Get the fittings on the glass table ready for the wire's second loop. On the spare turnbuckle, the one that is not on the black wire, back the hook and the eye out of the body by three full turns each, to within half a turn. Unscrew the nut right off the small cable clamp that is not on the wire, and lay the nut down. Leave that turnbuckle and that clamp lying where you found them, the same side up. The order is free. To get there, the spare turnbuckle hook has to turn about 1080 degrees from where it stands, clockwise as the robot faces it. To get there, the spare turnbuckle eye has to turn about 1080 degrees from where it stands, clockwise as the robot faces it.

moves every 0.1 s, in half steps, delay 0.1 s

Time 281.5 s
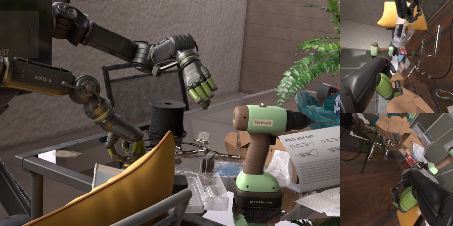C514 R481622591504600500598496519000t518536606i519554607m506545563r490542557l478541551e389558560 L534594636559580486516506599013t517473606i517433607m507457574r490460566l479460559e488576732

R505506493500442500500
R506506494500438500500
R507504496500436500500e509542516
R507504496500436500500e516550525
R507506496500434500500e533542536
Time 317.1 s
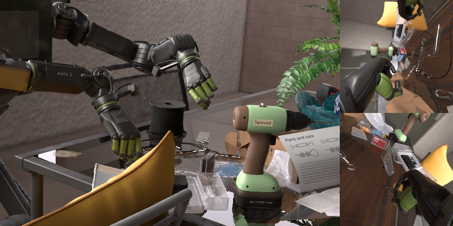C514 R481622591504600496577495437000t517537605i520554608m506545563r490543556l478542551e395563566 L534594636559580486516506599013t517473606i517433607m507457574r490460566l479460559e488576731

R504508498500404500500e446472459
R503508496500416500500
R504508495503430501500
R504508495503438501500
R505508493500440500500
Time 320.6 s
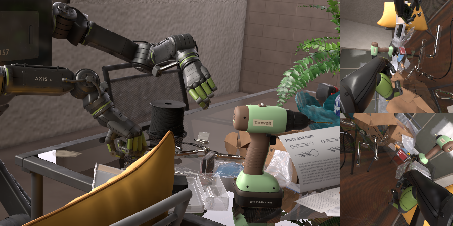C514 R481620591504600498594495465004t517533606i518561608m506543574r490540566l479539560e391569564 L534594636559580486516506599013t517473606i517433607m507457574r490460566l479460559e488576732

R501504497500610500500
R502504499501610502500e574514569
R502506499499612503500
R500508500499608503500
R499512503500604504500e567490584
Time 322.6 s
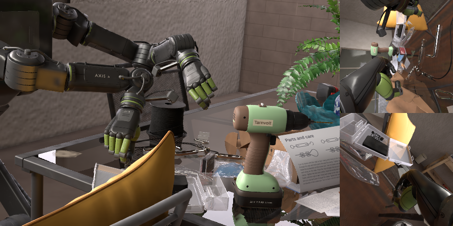C514 R481622592499600495474495404000t517536606i519555608m506544574r490540566l479539560e418568594 L534594636559580486516506599013t517473606i517433607m507457574r490460566l479460559e488576731

R504506498t500502499i500498499m500500497
R504508498500498500500t500503499i500497499m500500497r500500497l501500497e495492487
R504508498500480500500t500504499i500496499m500500497r500500497
R503506496500456500500i501496498m500500497l500500498
R503506496501434502500t500505498i501495498m500500497r500500497l500500498
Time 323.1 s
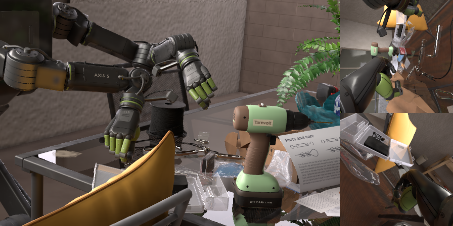C514 R481622592499600495484495401000t518536605i519554607m507544569r490540561l479539555e415567589 L534594636559580486516506599013t517473606i517433607m507457574r490460566l479460559e488576731

R502506495501416502500e446482418
R503506496500402500500t501506498i501494497m500500497r500501497l500501498
R503506496500394500500
R503506496501388502500m500500497l500501498
R503506496501384502500
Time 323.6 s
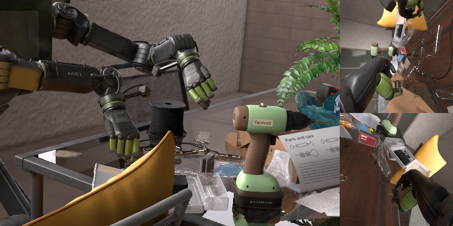C514 R481622591503600495564495423000t518537605i519554608m507544565r490541557l479540553e399564569 L534594636559580486516506599013t517473606i517433607m507457574r490460566l479460559e488576731

R504506498502394499500t500505498m500501498r499501499l500501499
R502506499502406499500e446470459
R504506498502416499500
R504506495502428499500r500502499
R504506495500436500500
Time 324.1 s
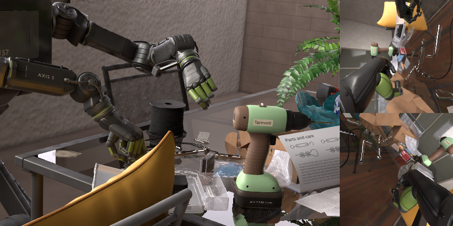C514 R482622591504600500600496502000t518537605i519554608m507545563r490542557l478541551e389558560 L534594636559580486516506599013t517473606i517433607m507457574r490460566l479460559e488576732

R505506493500440500500
R506506494500442500500
R506504494500440500500
R506504494500438500500e508542514
R507504496500436500500e516552525
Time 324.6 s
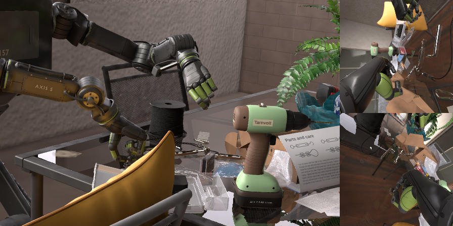C514 R482622591504600502583496555000t517537606i519554608m507545563r490543556l478541551e392564564 L534594636559580486516506599013t517473606i517433607m507457574r490460566l479460559e488576732

R505506497500432500500e533538535
R507506496500428500500
R511508494498426501500
R511506494498442501500
R511504494500472500500
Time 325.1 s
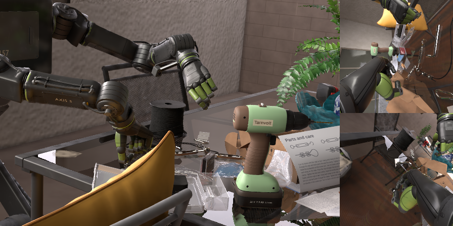C514 R483622592502600505533495594000t517536606i519554608m507545563r490543556l478541551e409567580 L534594636559580486516506599013t517473606i517433607m507457574r490460566l479460559e488576732

R509502491
R509498491
R510496493
R510494493
R508496493
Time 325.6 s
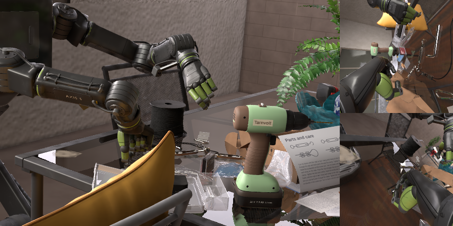C514 R483620592502600505527495596000t517536606i519554608m507545563r490543556l478541551e411566581 L534594636559580486516506599013t517473606i517433607m507457574r490460566l479460559e488576732

R508500493
hold
hold
hold
R505502497500506500500
R498502501500512500500
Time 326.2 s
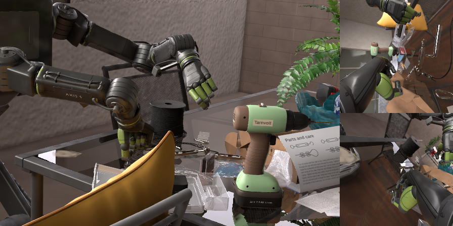C514 R483619592502600505527495596000t517536606i519554608m507545563r490543556l478541551e409566579 L534594636558580486516506599013t517473606i517433607m507457574r490460566l479460559e488576732

R489504506500520500500
R486504512500528500500
R483508514503532501500
R484510513503532501500
R488514511502524499500
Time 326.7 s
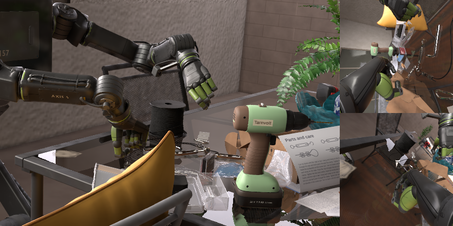C514 R478620595502600504549496587000t517536606i519554608m507545563r490543556l478541551e395571568 L534594636559580486516506599013t517473606i517433607m507457574r490460566l479460559e488576732

R494516506502516499500e463500474
R498518501
R501516497500502500500
R504514498
R504512495
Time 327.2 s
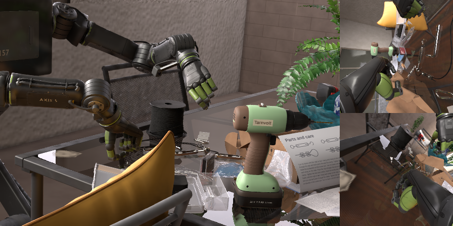C514 R476623597503600504558495581000t517536606i519554608m507545563r490543556l478541551e392572566 L534594636558580486516506599013t517473606i517433607m507457574r490460566l479460559e488576732

R504510495
R504508495
R503506496
hold
hold
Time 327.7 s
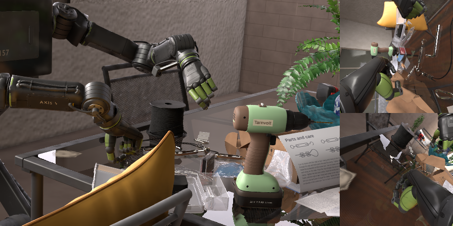C514 R477624597503600504558495581000t517536606i519554608m507545563r490543556l478541551e392573567 L534594636558580486516506599013t517473606i517433607m507457574r490460566l479460559e488576732

hold
hold
hold
R504504495
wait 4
R503506496
hold
R503508494
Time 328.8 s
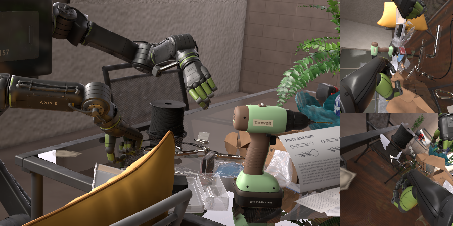C514 R477625597503600504558495581000t517536606i519554608m507545563r490543556l478541551e392573567 L534594636559580486516506599013t517473606i517433607m507457574r490460566l479460559e488576732

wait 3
R503506496t500503499i500497499
R503504496t499500500i500499500
Rt500498500i500502500
Rt500495500i499505500
Rt500490500i498514500m500500502r500499502l500499502
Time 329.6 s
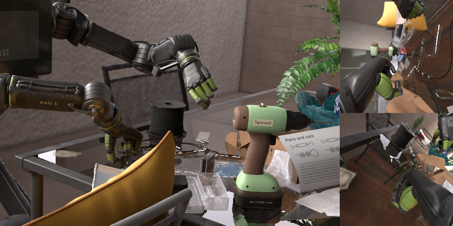C514 R477625597503600504558495581000t517536606i519554608m507545563r490543556l478541551e392573567 L534594636558580486516506599013t517473606i517433607m507457574r490460566l479460559e488576732

Rt500489501i498515500m500499506r500497503l500499504
R503500496r500499505l500499503
R503496496t500494501m500500506r500499503l501499505
R503488496t500497500i500501500m500500506r500500502l501499504
R503480496t500499500r500501504l501499504
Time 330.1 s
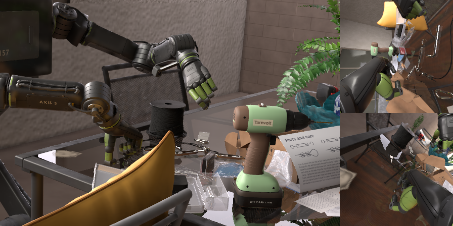C514 R476624597503600504558495581019t517523607i517570608m507544570r490541561l478540556e392572566 L534594636559580486516506599013t517473606i517433607m507457574r490460566l479460559e488576732

R503470496t500501500r500501503
R495460496499500498500r500500502
R472436490493500490500r500500502e447462456
R447416483486500483500r500499501e416450441
R427416478483500477500r500499501e392452440
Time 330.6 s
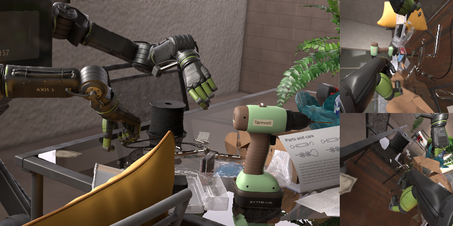C514 R472610596508600499558496582019t517523607i517570608m507544574r490541565l479539559e383565559 L534594636558580486516506599013t517473606i517433607m507457574r490460566l479460559e488576732

R419428476482500476500r500499501e381460449
R433452482486498478500e402472467
R458474489491498487500e430480481
R481492494495500496500
hold
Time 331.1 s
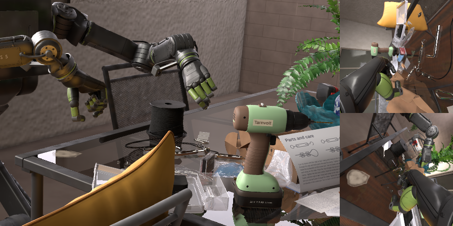C514 R456595591526595486557496582018t517524607i517570608m507544574r490540566l479539559e364559551 L534594636559580486516506599013t517473606i517433607m507457574r490460566l479460559e488576732

hold
R504502498
hold
hold
hold
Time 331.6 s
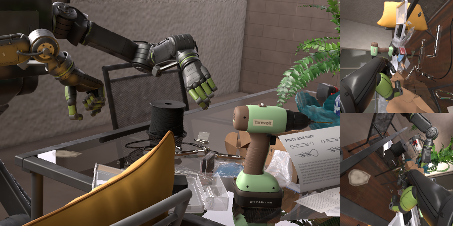C514 R456595591526596486557497582018t517524607i517570608m507544574r490540566l479539559e364559551 L534594636559580486516506599013t517473606i517433607m507457574r490460566l479460559e488576732

R503502496
hold
hold
hold
hold
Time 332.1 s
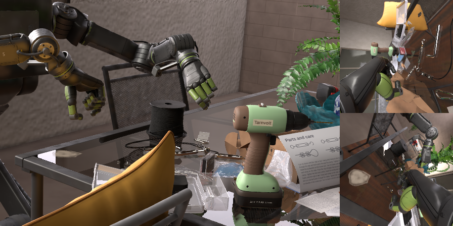C514 R456595591526596486557497582018t517524607i517570608m507544574r490540566l479539559e364559551 L534594636559580486516506599013t517473606i517433607m507457574r490460566l479460559e488576732

hold
hold
hold
hold
hold
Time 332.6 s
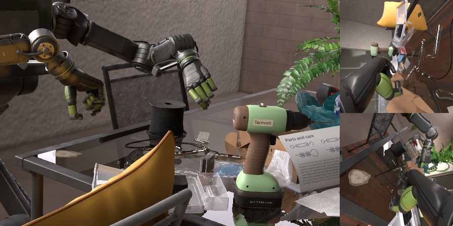C514 R456595591526596486557497582018t517524607i517570608m507544574r490540566l479539559e364559551 L534594636559580486516506599013t517473606i517433607m507457574r490460566l479460559e488576732

done
